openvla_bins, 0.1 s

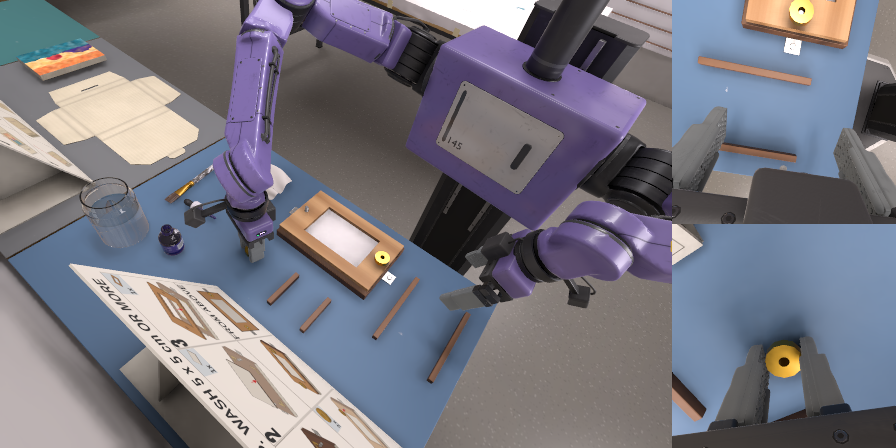R -167 48 700, -13 61 78, -57 -69 45, 28. L 211 91 582, -44 34 83, 60 -58 56, 94. Base. Camera 1395, 13 -61 -78

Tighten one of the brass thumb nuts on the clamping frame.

136 115 123 126 138 141 0 122 125 131 129 116 105 254 128 128 128
